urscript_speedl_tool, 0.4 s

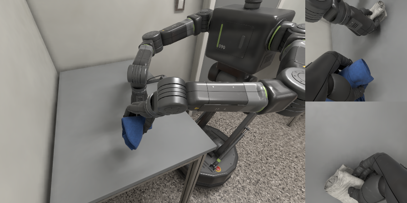R -50 480 605, -8 62 78, 6 79 -61, 14, tips 15 33 124, 21 62 125, 4 63 125, -12 62 122, -28 64 109. L -47 403 357, -27 95 -15, 49 0 -87, 16, tips 15 -32 124, 21 -63 125, 4 -63 125, -12 -58 122, -27 -60 110. Base. Camera 707, 0 62 78, 100 0 0

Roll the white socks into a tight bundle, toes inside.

speedl(in_tool([0.001, 0.026, -0.061, 0.00, 0.00, 0.00]), a=5) # right
rq_move(177) # right
set_thumb([0.000, -0.010, 0.000]) # right
set_index([-0.001, 0.014, 0.000]) # right
set_middle([0.000, 0.014, 0.000]) # right
set_ring([0.000, 0.014, 0.000]) # right
set_little([0.000, 0.014, 0.000]) # right
speedl(in_tool([0.000, 0.000, 0.000, 0.00, 0.00, 0.00]), a=5) # left
rq_move(216) # left
set_thumb([0.000, 0.000, 0.000]) # left
set_index([0.000, 0.000, 0.000]) # left
set_middle([0.000, 0.000, 0.000]) # left
set_ring([0.000, 0.000, 0.000]) # left
set_little([0.000, 0.000, 0.000]) # left
set_base([0.000, 0.000, 0.000])
